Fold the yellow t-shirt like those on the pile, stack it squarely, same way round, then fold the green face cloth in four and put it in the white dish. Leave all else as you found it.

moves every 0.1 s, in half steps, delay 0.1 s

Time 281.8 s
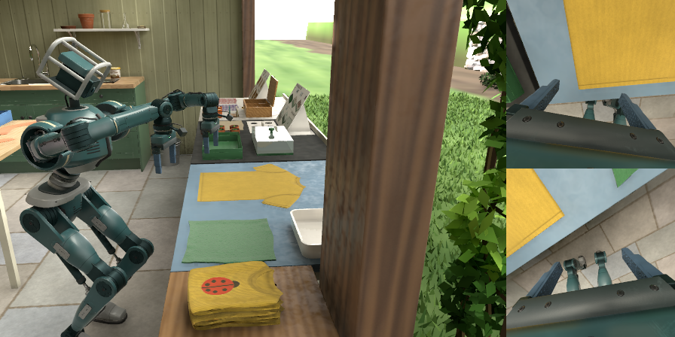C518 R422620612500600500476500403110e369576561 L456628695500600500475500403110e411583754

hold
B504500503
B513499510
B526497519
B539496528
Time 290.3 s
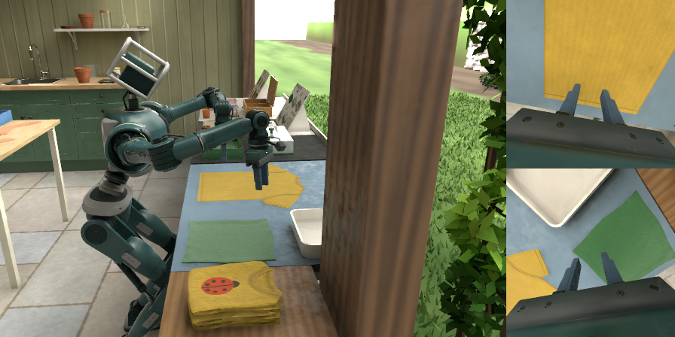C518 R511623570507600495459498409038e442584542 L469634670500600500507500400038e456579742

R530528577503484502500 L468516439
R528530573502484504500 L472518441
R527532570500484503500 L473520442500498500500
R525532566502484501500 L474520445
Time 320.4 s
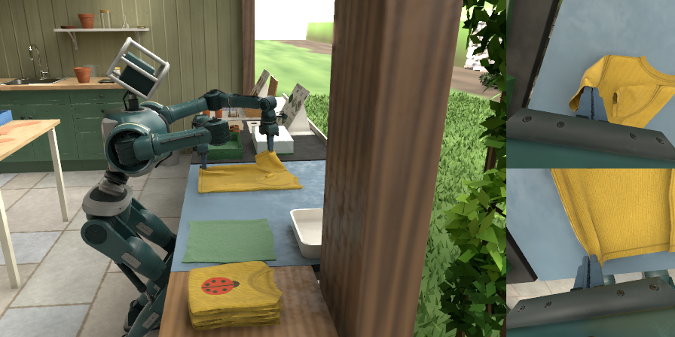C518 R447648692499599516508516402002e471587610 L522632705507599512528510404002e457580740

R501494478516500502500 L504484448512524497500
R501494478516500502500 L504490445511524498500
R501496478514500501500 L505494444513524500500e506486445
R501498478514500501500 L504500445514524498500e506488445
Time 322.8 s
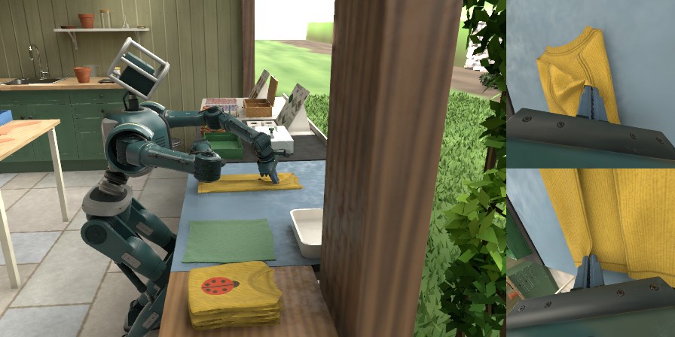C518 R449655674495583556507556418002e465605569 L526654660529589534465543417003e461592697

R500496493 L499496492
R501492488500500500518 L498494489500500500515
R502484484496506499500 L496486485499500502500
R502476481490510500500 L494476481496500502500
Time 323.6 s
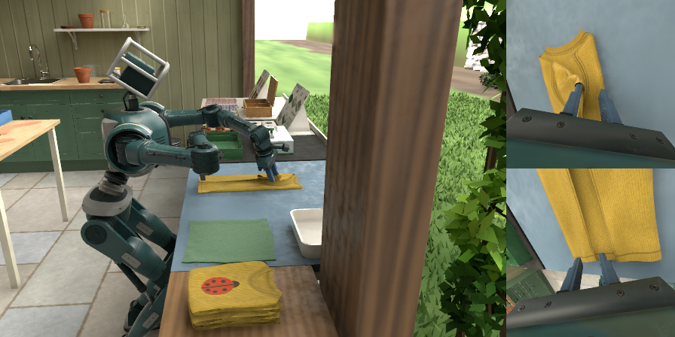C518 R449647665502588547495547412031e463596566 L523645654527592529461538416031e460588696

R504480461487528508500 L472474531494522505500
R502480457487528508500 L465476544494522505500e505460591
R503482452488528506500 L459476554494522505500
R505484454488526506500 L456478562495520506500
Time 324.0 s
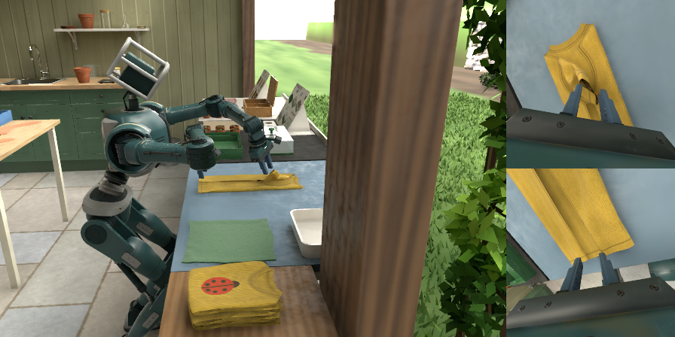C518 R450643657506592539476539411031e461592562 L516640661529593521448534422031e461582710

R504486455487528508500 L453478567494520508500
R504488458487528508500 L449480569495522506500
R503490462488528506500 L445482566495522506500
R502492467488528506500e489474494 L445484564495522506500
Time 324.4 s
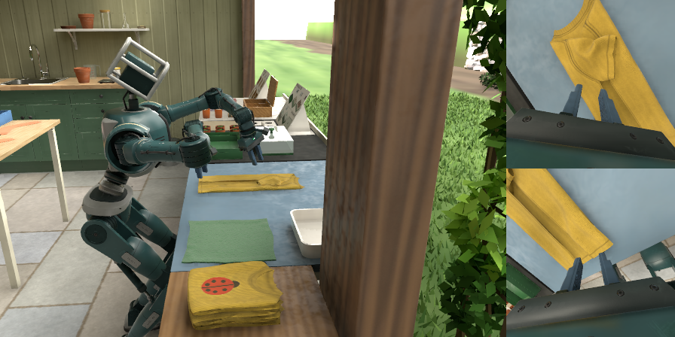C518 R451639646508596528454529416031e457587557 L504635677528595511433528431031e457576738

R502494477488528506500e498478506 L445486556495522506500
R501496486488528506500e505482514 L442490547495522506500
R500498493492530507500 L442494534497522508500
R498500499497532508500 L449496522497520508500e473498542
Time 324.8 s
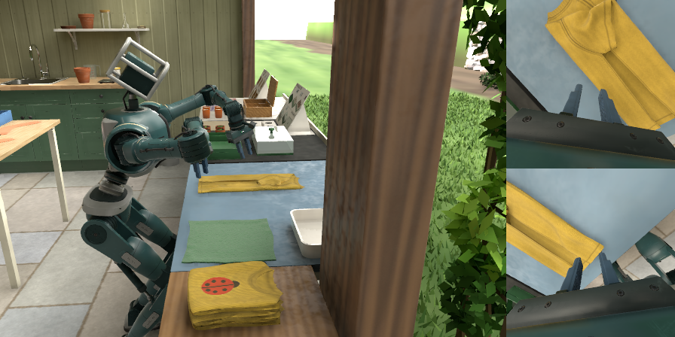C518 R451639643509598519438521425031e457584557 L493633687526597504423523441031e451576752

R500502500499520504500 L468498509496512505500
hold
hold
R500500500
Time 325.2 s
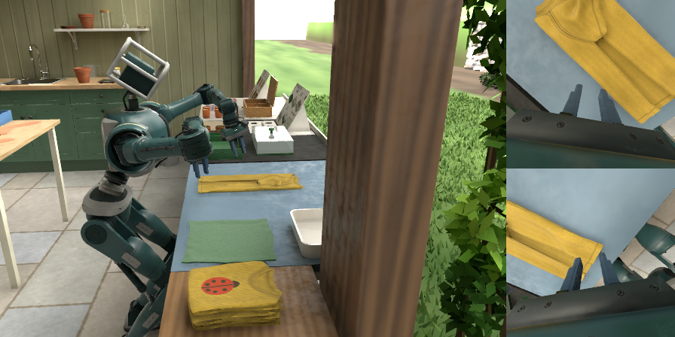C518 R451639643508598518428518433031e457583559 L488632688524597500418520446031e447576758

R500500500500504500500 L496500499502502501500
R499502502500516503500 L471502498500512503500
R496504502501528506500 L445504496496520505500
R495504504501534506500 L431510496496524505500
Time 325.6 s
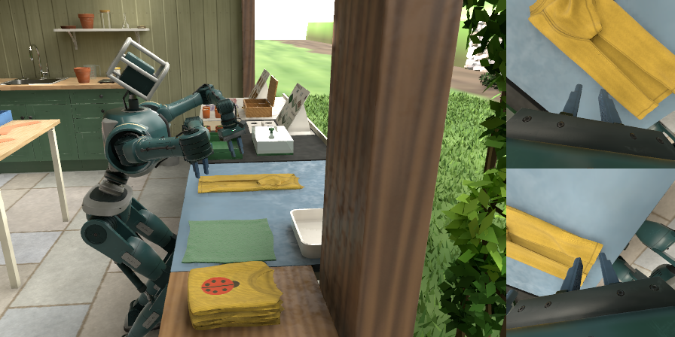C518 R451639643508598517423517439031e458583559 L484632688522597499415519451031e446576758

R495506504501536506500 L422512494498526506500
R495508504502536507500 L419516495498526506500e485502516
R495510504502534507500 L419518495498526506500
R494510505501534506500 L425520494497526508500
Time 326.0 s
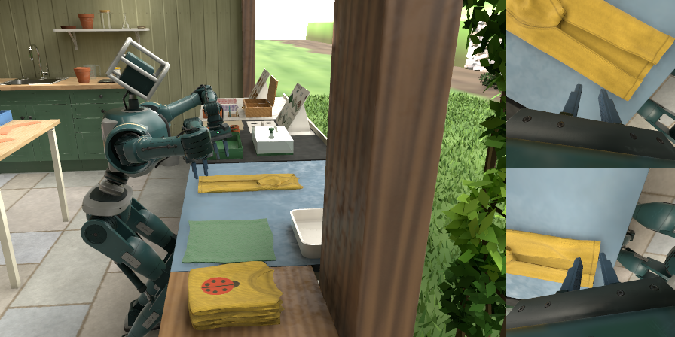C518 R450641644508598516407513465031e459583561 L464636686517598492406514471031e442578764

R494510505501536506500 L430522493497524508500
R496512505501536506500 L441524496498524506500
R496514505501532506500 L452524497498524506500
R498516506501520506500 L465526496496516505500
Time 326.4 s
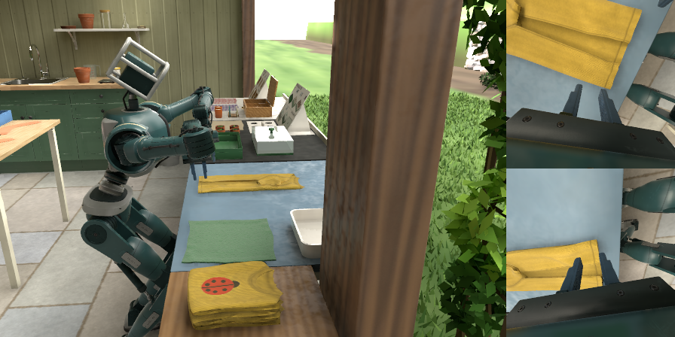C518 R449643645508599515401510487031e460583563 L452640685512599488401510486031e441580766

R498520506 L475528494
R498526506e507506508 L479534492
R498530506 L481538488
R498534506 L487542488e518512479
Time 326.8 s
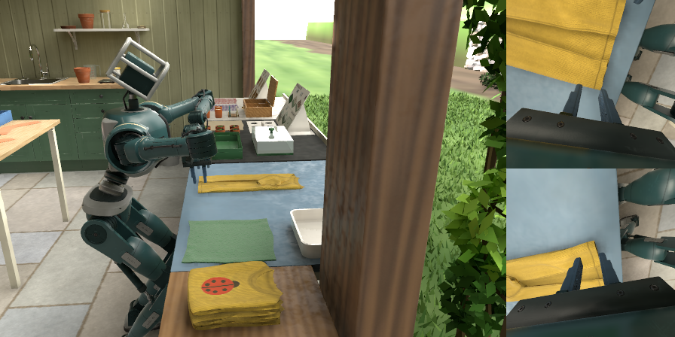C518 R448649646507599514401508493031e462585566 L446648683510599486401509491031e444585765

R498534506 L492542487
R499522504 L496526492
hold
hold
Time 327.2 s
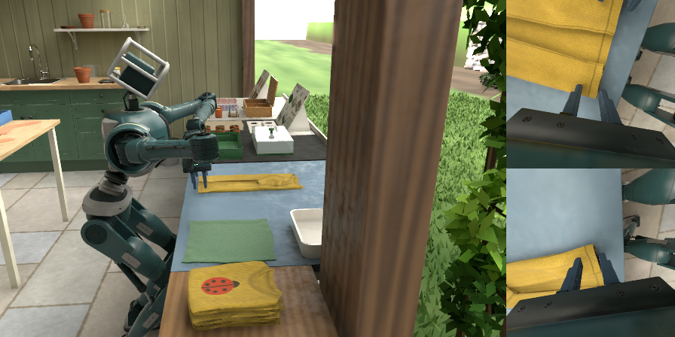C518 R448654647507599515401508493031e464588568 L445654682510599486401508491031e446587763

hold
R500506500 L500506500
R500514500 L500514500
R500516500 L500518500
R500516500 L501516498
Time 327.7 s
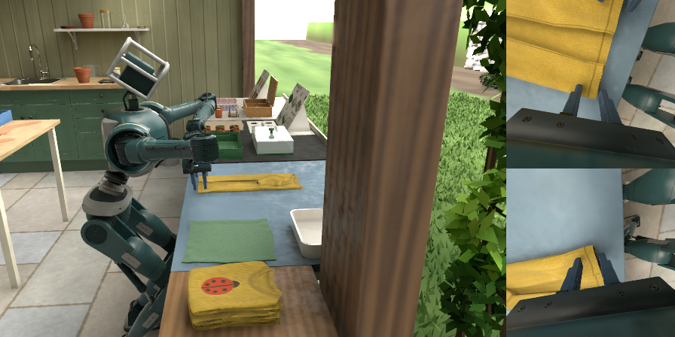C518 R448655647507599515401508493031e464589568 L445655682510599486401509491031e446588763

R500516500 L500516497
R502516501 L498516499
R500510500
R501508498500500500496 L499506502502500501495
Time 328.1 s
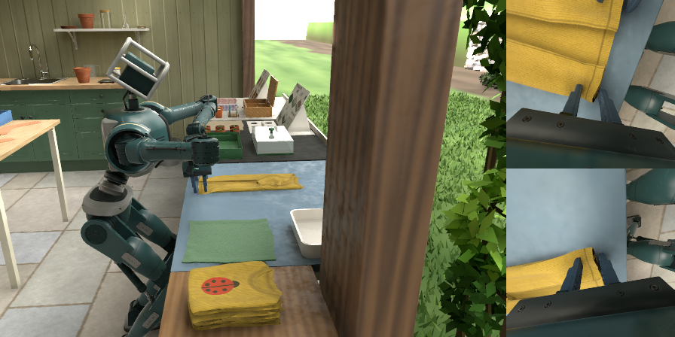C518 R448658647507599515401508493031e464591568 L445658681510599486401509491031e447590762

R503508500 L502506501
R503508500499500502495 L504506501500500500490
R504508501 L509506502
R503508500500500503495 L506506502500500500497
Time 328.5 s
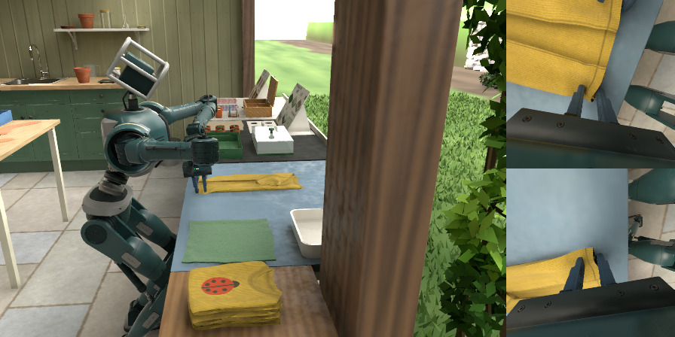C518 R449658647508599515401509493023e464591568 L445658681510599486401508490021e447590762

R504508501 L506506502
R503508500500500503495 L506506502500500500495
R506508499 L507506500
R503508500499500502495 L504506501502500501497
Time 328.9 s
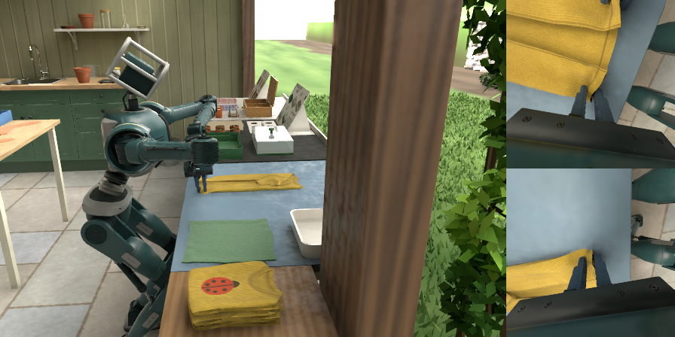C518 R450658648508599515401509493014e464591567 L446658681510599486401509491014e447590762

R504508501 L506506502
R503510500499500502497 L506506502500500500497
R506510499 L507506500
L504506501
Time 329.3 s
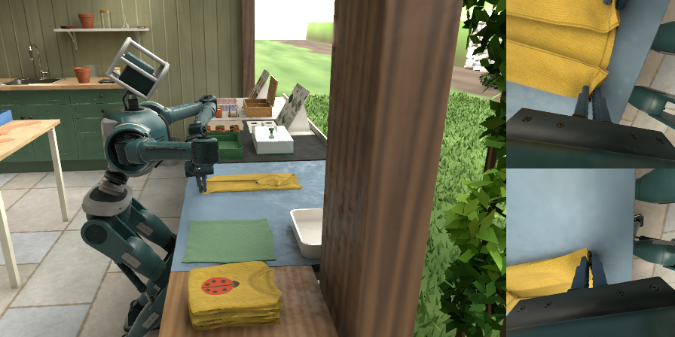C518 R451658648508599515401509493007e464591568 L447658682511599487401509491008e447590762

L504506501
R503510500
hold
hold
hold
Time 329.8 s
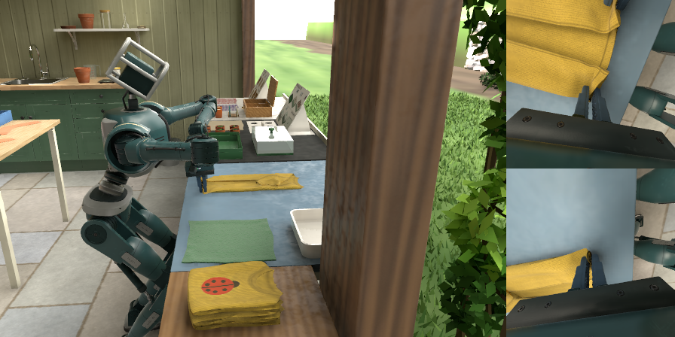C518 R451658648508599515401509493007e464591568 L448658682510599487401509491008e447590762

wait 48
R510484500 L510482503
R517460500 L518456503
R523444502500500500495 L522442501
R523440502e490462493 L522440501502500501495
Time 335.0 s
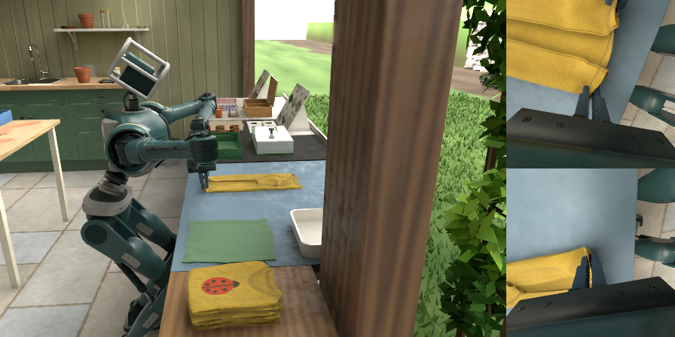C518 R453652648507599514401508493006e463589567 L450652682510599487401509491007e446588763

R526442502 L526442502
R530442503 L529444502500500500500
R533446502 L532446501
R533448502 L533448502e492474501
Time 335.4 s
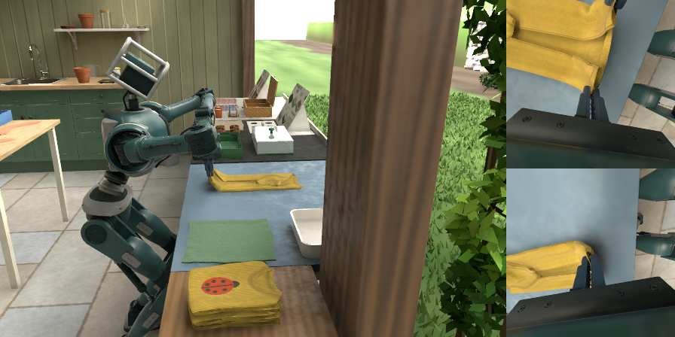C518 R459639648507599514401508493004e461582566 L456640682510599487401509491004e444582764

R535450504 L536450502e494474498
R538452503 L539452502
R542456504 L540454503
R544458505 L542458504
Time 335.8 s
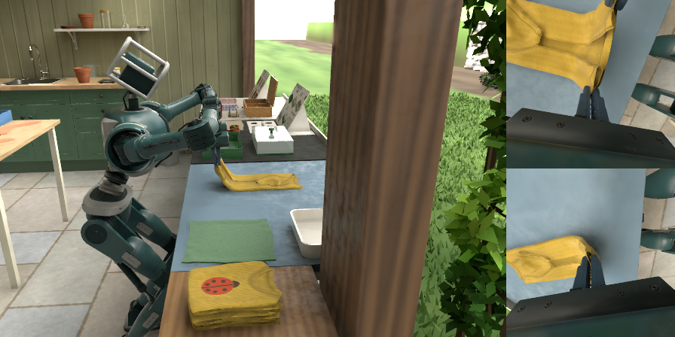C518 R467628649507599514401508493004e460578566 L464629683510599487401509491004e443577763

R545460506501500498500 L545460504
R546464505 L548464503
R548468503 L550466503
R549470504 L550470503
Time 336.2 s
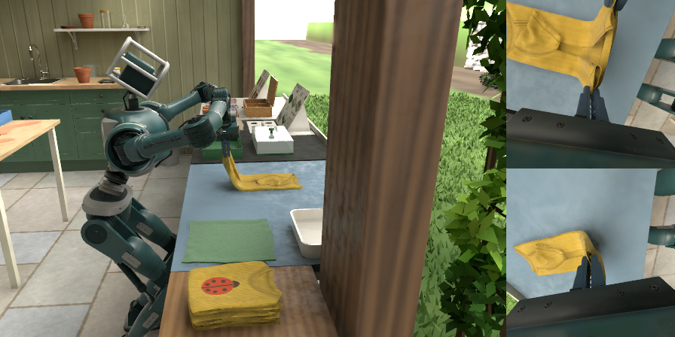C518 R479619650507599515401509493004e461575569 L476619684510599487401508491004e444574760

R549476504 L549476504
R551480506 L550480503e508490483
R554484505 L552484504
R552486504 L552486504
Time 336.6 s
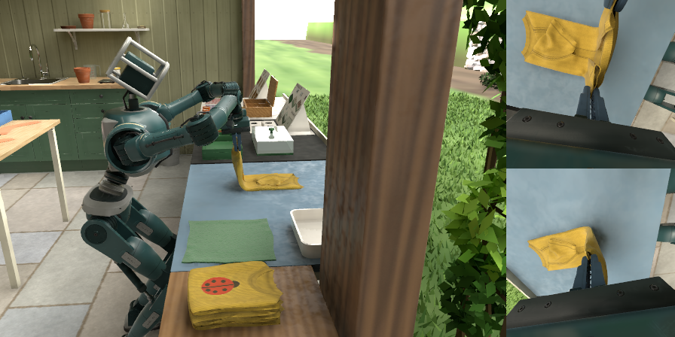C518 R488615651507599515401508493004e462574572 L485615685510599487401508491004e446573758

R554492505e506496519 L555490504
R554496505e506496522 L555496504
R554500505 L554502505
R554504505 L552504504500500497500
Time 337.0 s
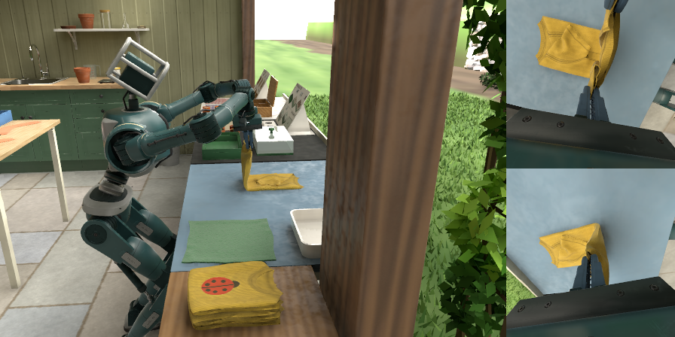C518 R501613652507599515401508493004e464574578 L498613686510599487401508491004e449574752

R554510505 L553508502
R552512504 L553512502
R549516504501500498500 L552516504
R549520504 L549520504e514506475
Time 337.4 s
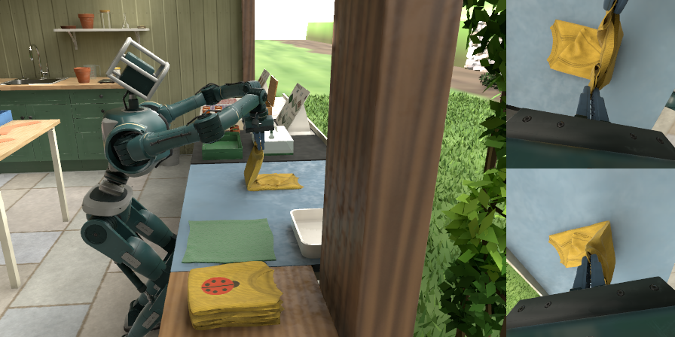C518 R512616653507599515401508493004e467576584 L510616687510599487401509490004e453576747

R549526504 L548526503
R549528504500500497500 L548528503
R546532505 L548532503
R544536505 L545534504
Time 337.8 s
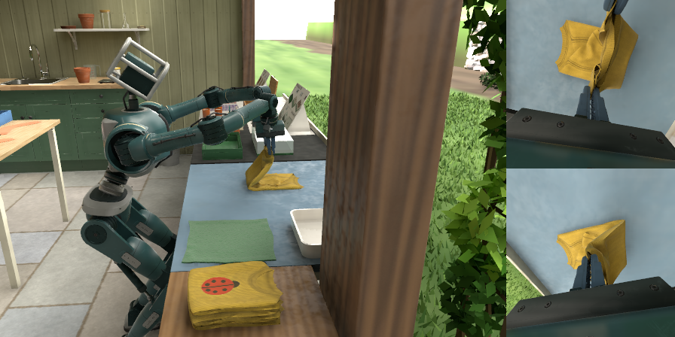C518 R523622654508599514401509493004e469580591 L520622687510599487401509491004e456579741

R542540504 L543538502
R540542503 L539542502
R538544503 L537544500
R535546504 L536548502
